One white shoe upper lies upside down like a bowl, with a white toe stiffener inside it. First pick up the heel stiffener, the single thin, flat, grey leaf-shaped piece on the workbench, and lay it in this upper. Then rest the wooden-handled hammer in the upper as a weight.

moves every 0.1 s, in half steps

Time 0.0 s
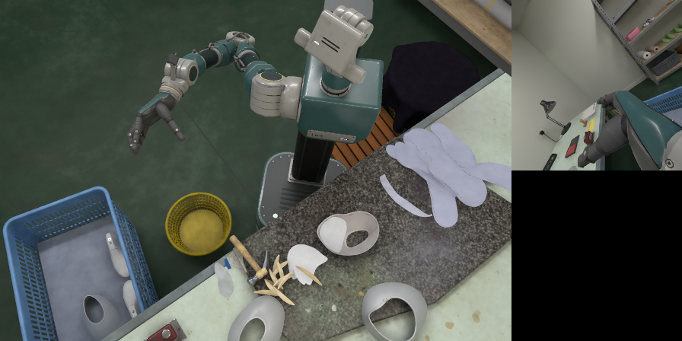C564 R444734382528512405404497471096t515488623i521606624m504606625r487607622l472604602e491776493

R501500497
R501496497
R502488496e499490498
R503478498e500478500
R503468498e502468499
R502460499e499462498
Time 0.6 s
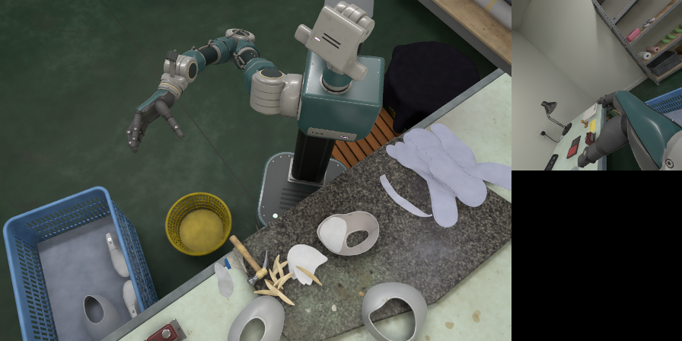C564 R444730382528512405404497471096t515488623i521606624m504606625r487607622l472604602e491772493

R501450497e495454499
R501444497e491450501
R502450496e494452501
R502460496e499460498
R502460496e501462497
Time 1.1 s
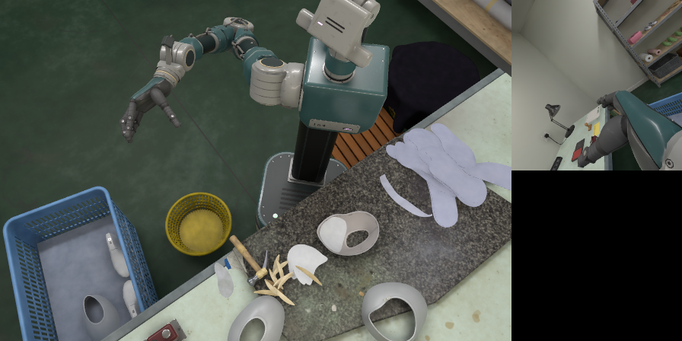C564 R444718382528512405404497471096t515488623i521606624m504606625r487607622l472604602e490760493

R501454497e499456498
R502452499e497454499
R503456498e497458499
R502462496e499464498
R502460496e499462498
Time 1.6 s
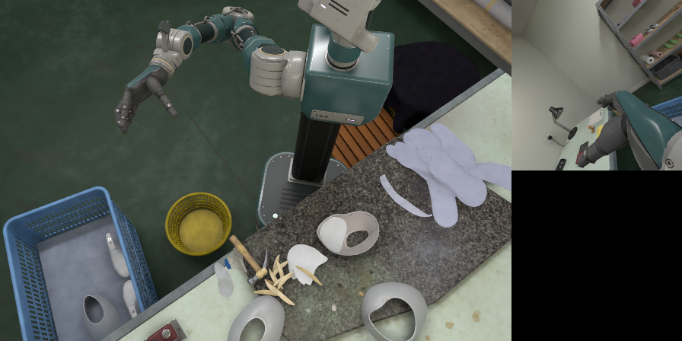C564 R444707382528512405404497471096t515488623i521606624m504606625r487607622l472604602e490749493

R501460497e500460500
R502460496e500460500
R502460496e499460498
R502458496e499460498
R502458499e499460498
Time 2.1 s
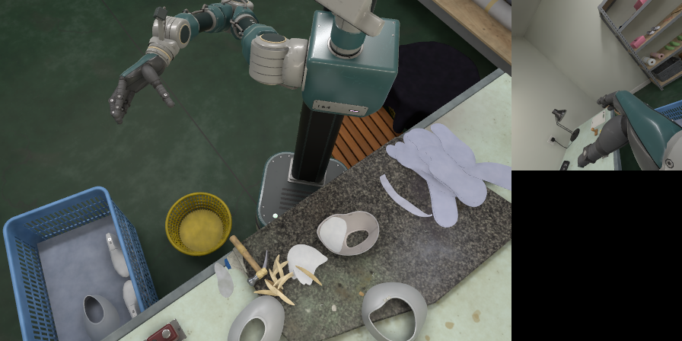C564 R444696382528512405404497471096t515488623i521606624m504606625r487607622l472604602e490738493

R502460499e499460498
R502462496e499462498
R502458496e499460498
R502456496e499458498
R502458496e499458498
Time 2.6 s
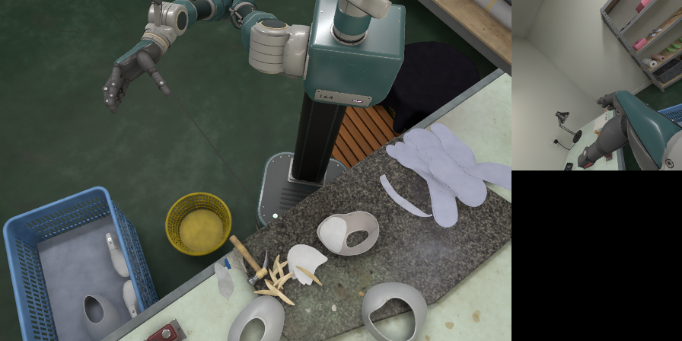C564 R444685382528512405404497471096t515488623i521606624m504606625r487607622l472604602e490727493

R502464496e503464498
R501474497e505470497
R502484499e505486497
Re502496499
R502498496
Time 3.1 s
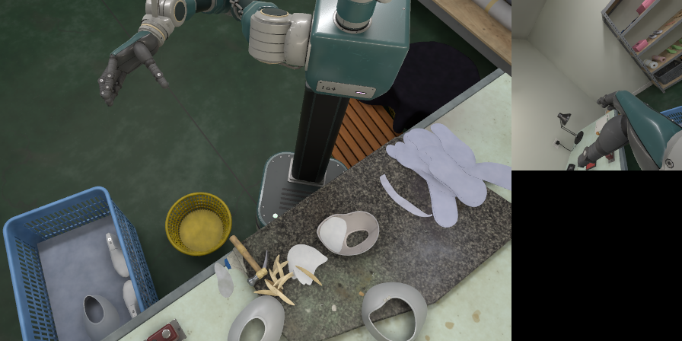C564 R444680382528512405404497471096t515488623i521606624m504606625r487607622l472604602e491721493

hold
hold
hold
Rm500499500
Ri498500500m500488501r500494501l500499500
Ri496500500m500457488r500467498l502482507
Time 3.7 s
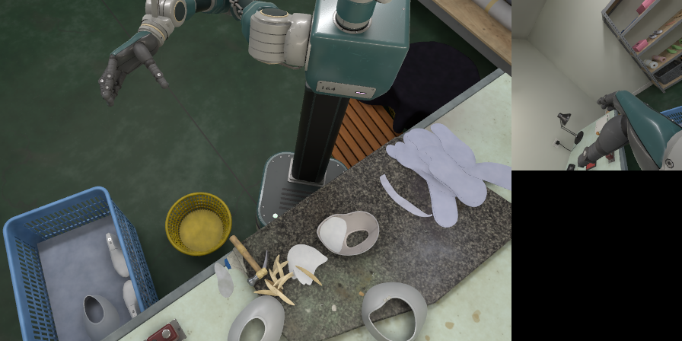C564 R444679382528512405404497471096t515488623i520606624m504597626r487602622l472603603e491721493

Ri495500500m502443464r502439474l505451500
Rm502458455r502446453l507438474
Ri498500500m502482467r504472453l505458452
Rl503486463
Rm500498493r500499492l500502483
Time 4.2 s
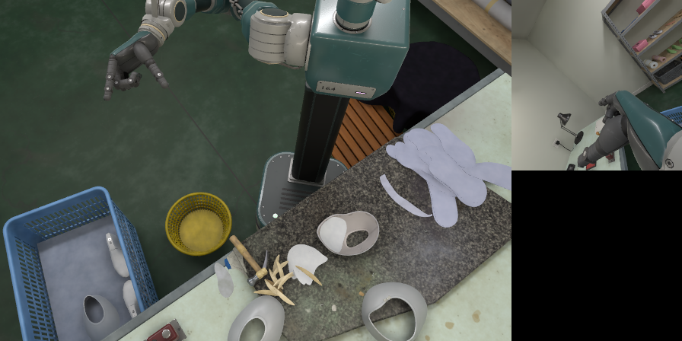C564 R444679382528512405404497471072t515488623i515605624m506544578r490540571l478538564e491721493

Rr500500498l500501496
R502504487503500501500t500505501i500495501m500500497r500501496l501500496e488502495
R503512468505498501500t500510502i500490502e469512483
R503522445509498504500t500512501i500488501e447526464
R500534424513498506500t500513500i500487500r500500499e427544441
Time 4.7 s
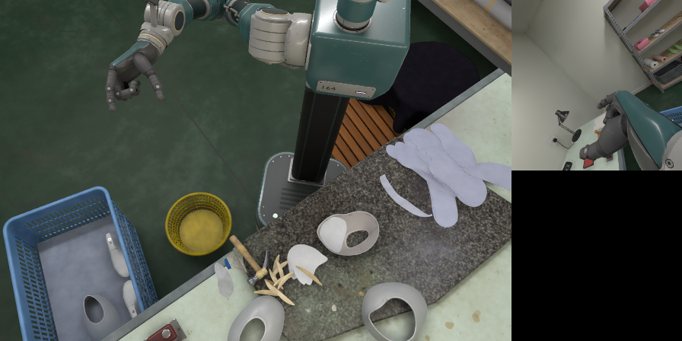C564 R444683375529517406405497470054t515499625i515593626m506543574r490540566l479539559e486723489

R502544411514498508500t500510500i500489500e422556421
R506552406517496509500t500511500i500488500e429548421
R511560411519496510500t500512500i500488500e442522439
R514568416519498510500t500511500i500488500e450502457
R519576424519498510500t500509500i500495500
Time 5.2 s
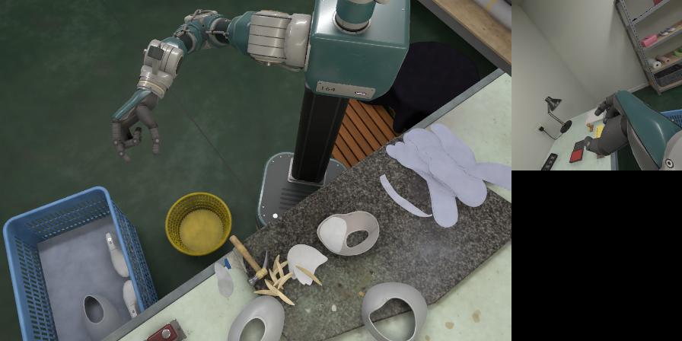C564 R446699352530533410406494466027t515517625i516574626m506543574r490540566l479539559e469732472

R522584434519496510500t500508500i500495500
R524588442519496510500t500500499i500495499
R528592449519498510500t501510498i501485497m500500498r500500498l500501499
R531596457517498509500t500502500i500498500m501500500r500500499l500500501
R532598463517496509500t500510499i500494499m500500499r500500499l500500499e505520481
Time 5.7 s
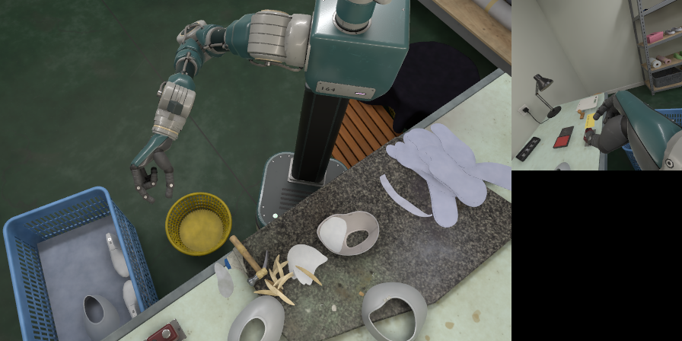C564 R452723339530549418408492462014t516525624i516566625m507543573r490540565l479539559e465736464

R534598467517496509500t499498501i499506502m500500501r500500501l500500501e505520481
R534598467518496508500i499504501
R533598465518498508500
R533598465517496509500
R534598467517496509500
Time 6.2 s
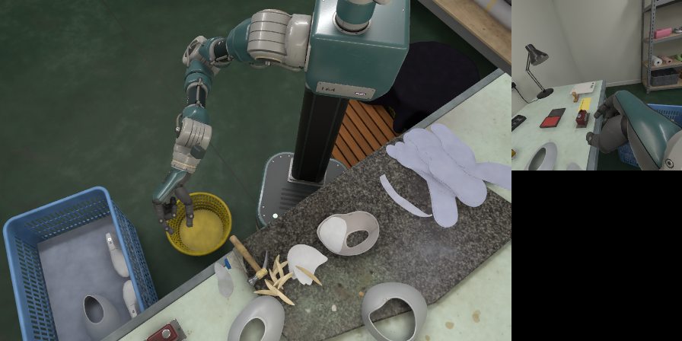C564 R460749330528563427410491457018t515524625i515569626m506543574r490540566l479539560e468744457

R532598468517496509500e517530465
R532592468517498509500e517528465
R529584470516498507500
R524568477513498506500
R518550483509498504500
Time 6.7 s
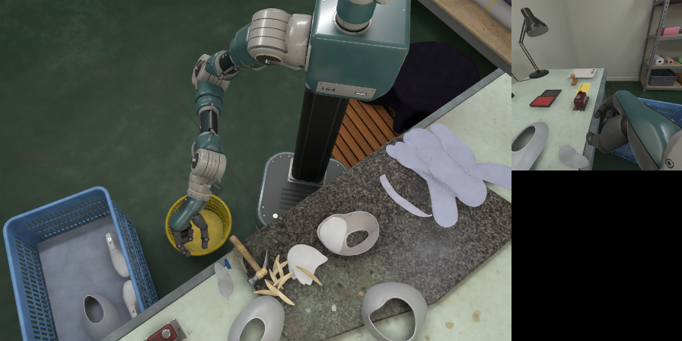C564 R467770324525573436411491454018t515524625i515569626m506543574r490540566l479539560e473752448

R513530490505498501500
R507514496
R503502501501500502500
hold
hold
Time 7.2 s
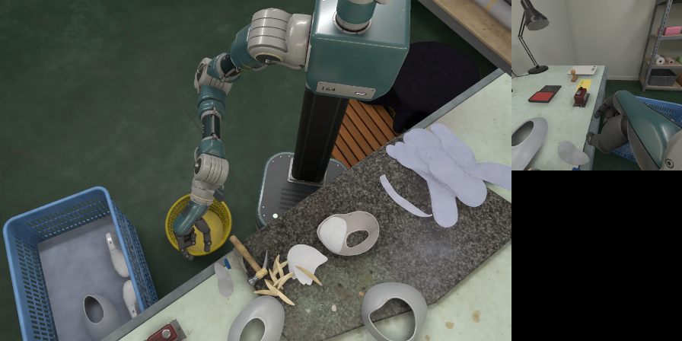C564 R468774322525575438412491454018t515524625i515569626m506543574r490540566l479539560e475753446

R508508493505502504500
R513520486512502509500
R519534477521504513500
R522542474527506515500
R526546469531506517500
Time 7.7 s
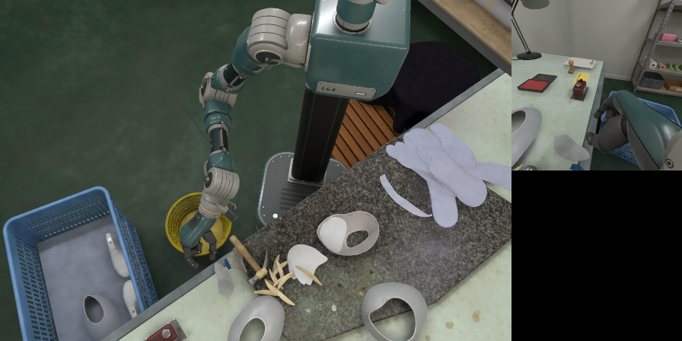C564 R471782318515585450411490455018t515524625i515569626m506543574r490540566l479539560e478757437

R528548468532506519500e519522422
R528550465532508519500e525520419
R528550468532508519500
R524546474529506518500
R518542483525504516500
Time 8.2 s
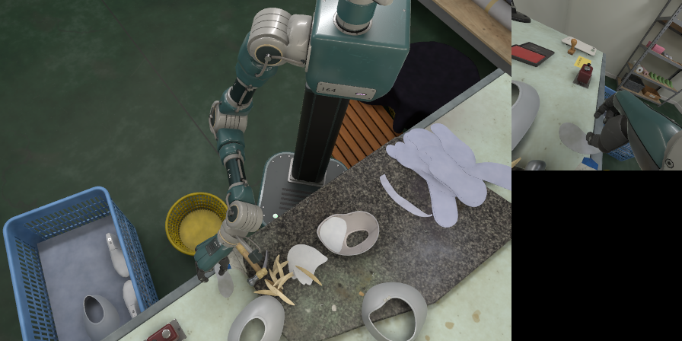C564 R477795311498597475411487457018t515524625i515569626m506543574r490540566l479539560e485762417

R508534491519504512500
R504524495514502508500
hold
hold
hold
hold
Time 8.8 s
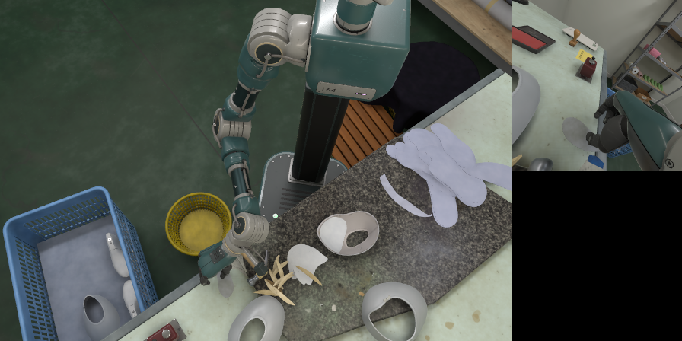C564 R478800310493598483411486457018t515524625i515569626m506543574r490540566l479539560e488763412

hold
R503500501
R504500502
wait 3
R503502501
R503506501
R501508502
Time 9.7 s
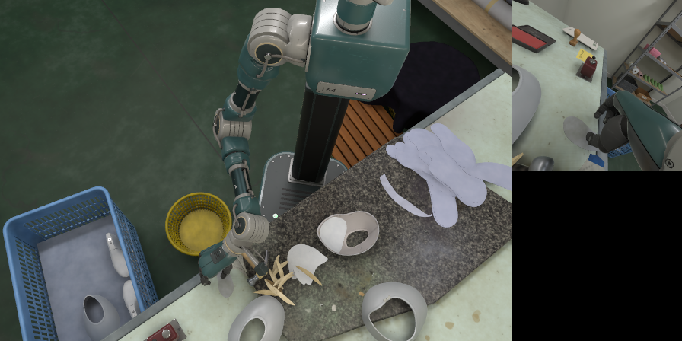C564 R478800310493598483411486457018t515524625i515569626m506543574r490540566l479539560e488763412

R501510502
R501498502
hold
hold
hold
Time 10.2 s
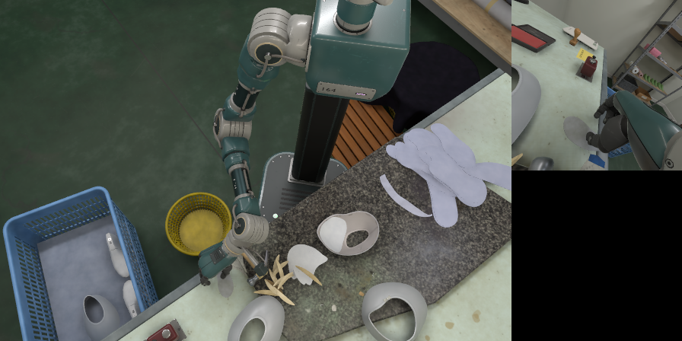C564 R478801310493598483411486457018t515524625i515569626m506543574r490540566l479539560e488763412

hold
hold
R501502502
R501504502
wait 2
R486504504
R469502506
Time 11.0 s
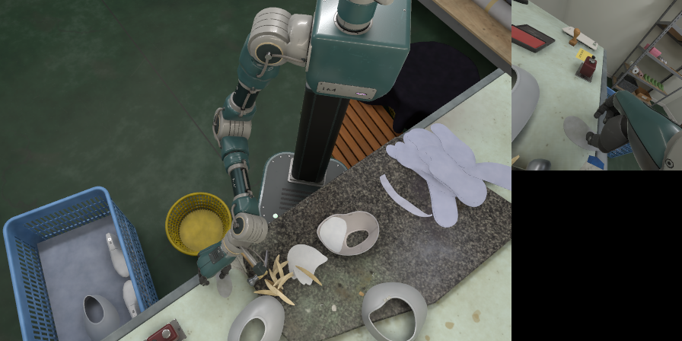C564 R476801310493598483411486457017t515524624i515569626m506543574r490540566l479539560e488763412

R461502516
R465502523
R474502527
R483500523t499499500
R492492514
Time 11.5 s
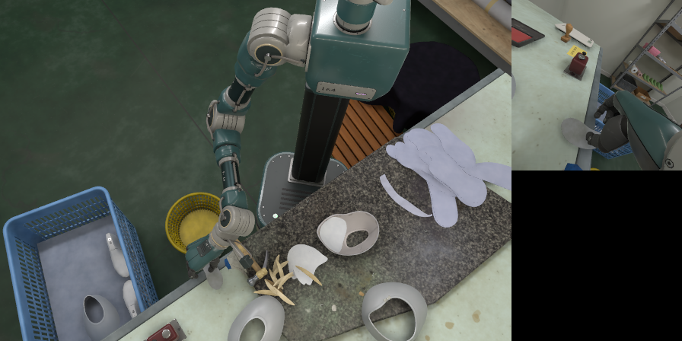C564 R469801315493598483411487457017t515524624i515569626m506543574r490540566l479539560e484762417

R497486506
R501488502
hold
hold
R501498502
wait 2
R497500502498508492500
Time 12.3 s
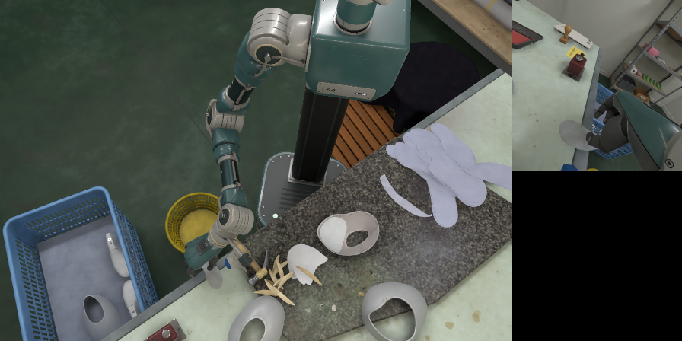C564 R468799315493598483411486457018t515523624i515569626m506543574r490540566l479539560e483762418

R489500502495516484500
R485502502493522476500
R485502502492524474500e504502495
R486502504491524473500
R487502505491524473500
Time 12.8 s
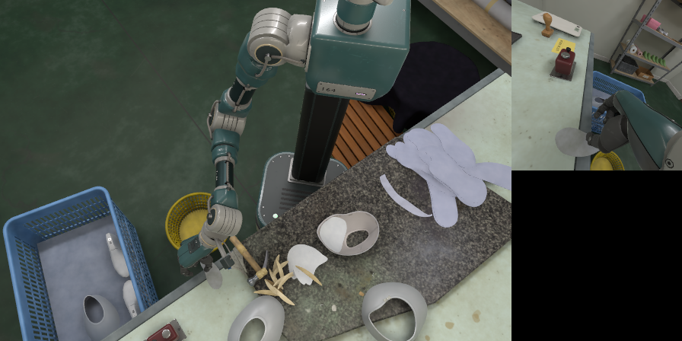C564 R465800315507597478404501472018t515523624i515569626m506543574r490540566l479539560e485762417

R491504508490526471500
R493504508492526470500
R494504510493526472500
R496504509491524473500
R499506510491524473500
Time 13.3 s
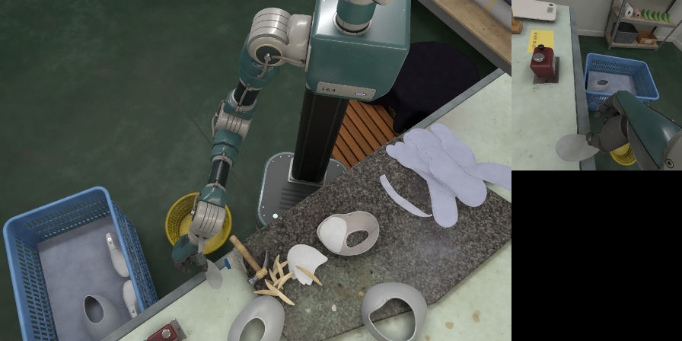C564 R464801317527590466404527495018t515523624i515569626m506543574r490540566l479539560e490764416

R500506512490526471500
R500506512492526470500
R500504512493524472500
R502504511491524473500
R503506510491526473500e501500509
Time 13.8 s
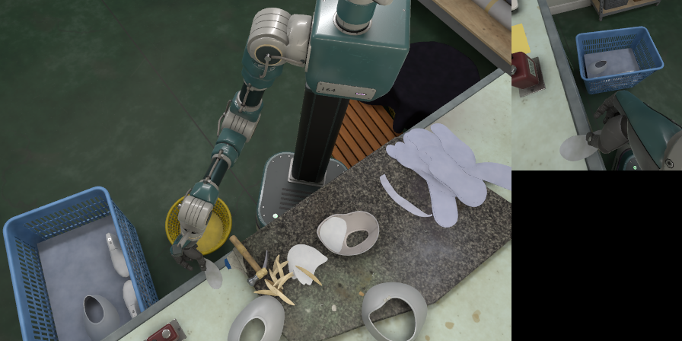C564 R464802319540578452415551513018t515523624i515569626m506543574r490540566l479539560e495765416

R504506511492526470500e487498514
R503504512492524470500e495500512
R508506514493524472500e509502511
R511506512491524473500e501500518
R512506514491526473500e504500519
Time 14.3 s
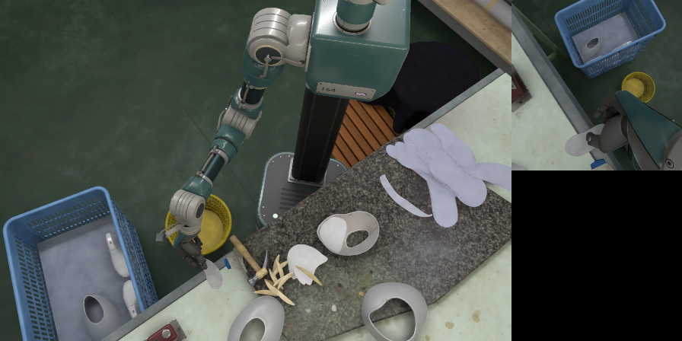C564 R465804321546563437436572525018t515523624i515569626m506543574r490540566l479539560e495765420

R511504515490526471500e501500522
R514504513492524470500e500500523
R514504513491524473500e494498526
R513502511494520478500e492496526
R510500510494514482500e497498518
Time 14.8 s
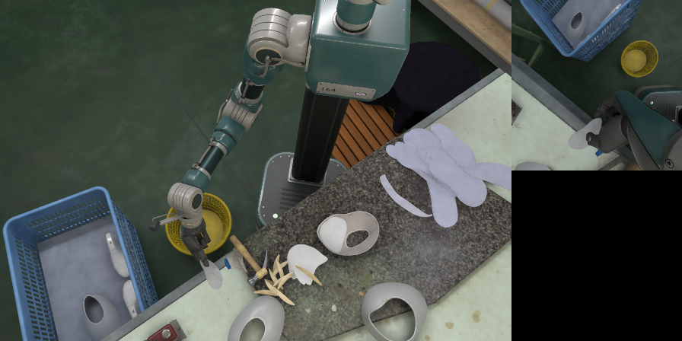C564 R468804323544548424460586531018t515523624i515569626m506543574r490540566l479539560e495765426

R507500505e501500506
R504500502498502497500e501500502
hold
hold
Rt500503500i500497500
Rt500506500i500494500
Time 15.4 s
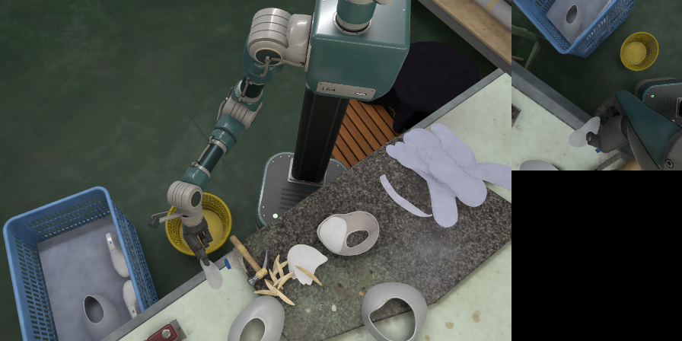C564 R469804324544544422466589531016t515525624i515568626m506543574r490540566l479539560e495765427

hold
Rt500505500i500494500
Rt500504500i500494500
Rt500504500i501494500
Rt500505500i501494500
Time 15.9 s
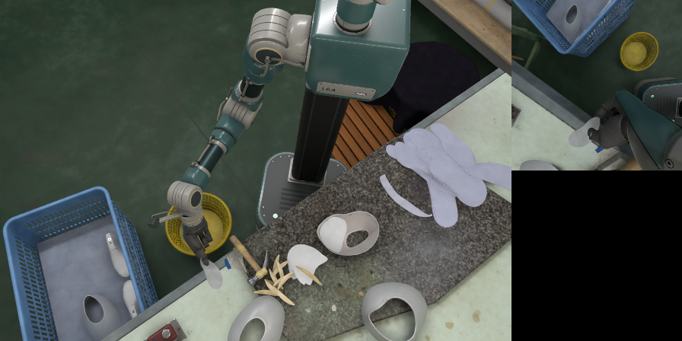C564 R469804324544544422466589531003t515533624i516559626m506543574r490540566l479539560e495765427

Rt500505500i501494500
Rt500505500i501494500
Rt500505500i501494499
Rt500505500i501493498
Rt500505500
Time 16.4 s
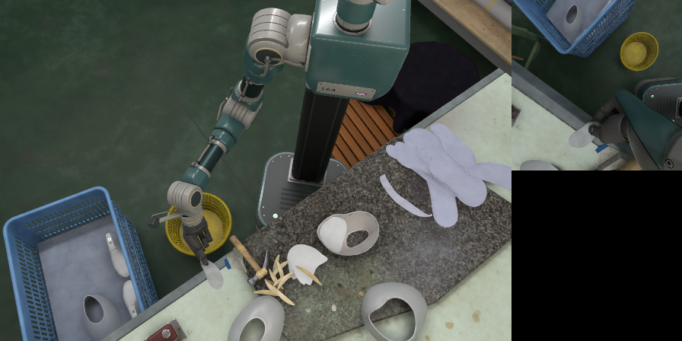C564 R469804324544544422466589531000t515538625i517552626m506543574r490540566l479539560e495765427

Rt500507500
Rt500508499
R503496501t500507498i500496499
R501488502t501509496i501492497m500500497r500500497l500500498
R501474502l501500497
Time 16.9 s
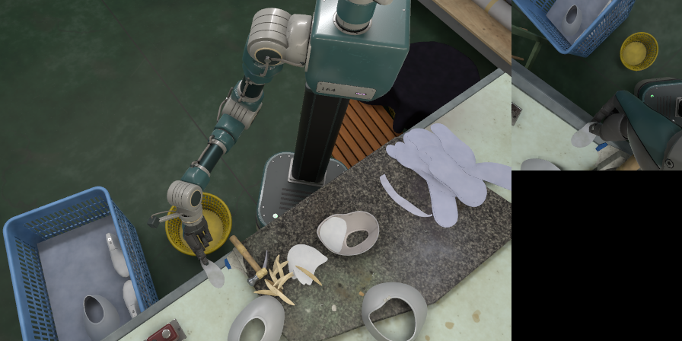C564 R469803324544544422466589531000t515539625i517552626m506543572r490540565l478539559e495765427

R501458502m500500497r500500497
R502442503m500500497r500500497l501500498
R500424504m500500497r500500497l500500498
R503410505m500500497l500500498
R513400506r500501498l500501498
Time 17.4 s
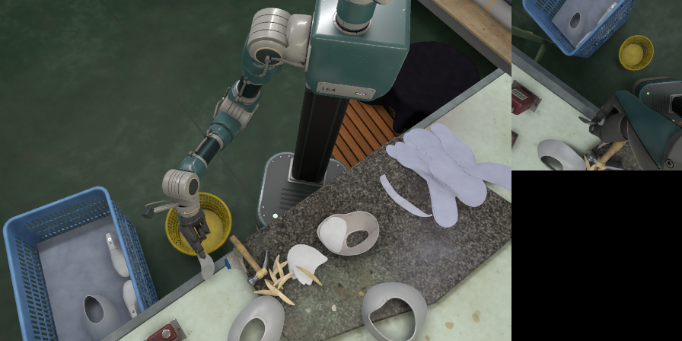C564 R468787324544544422466589531000t515539625i517552625m506543568r490540561l479539555e492765426

R530398508m500501498
R556412514501494497500e491498492
R582436517502486496500r500501499
R599464519502482496500
R608484519502482496500e528506512
